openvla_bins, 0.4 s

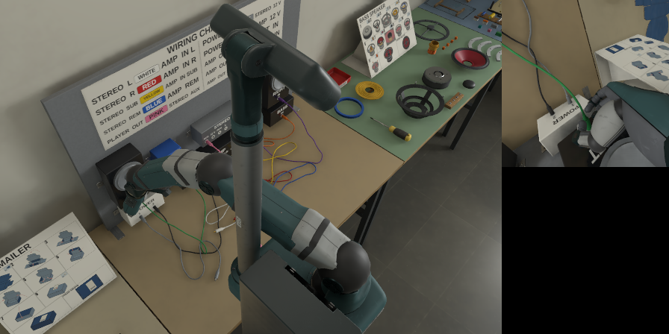R -372 112 1417, 0 -9 100, -57 82 8, 11, tips 18 29 106, 18 66 108, 6 43 74. Base. Camera 1326, 0 -64 -77

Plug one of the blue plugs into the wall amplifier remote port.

128 130 104 128 126 125 29 128 128 128 128 128 128 128 128 128 128 128 128
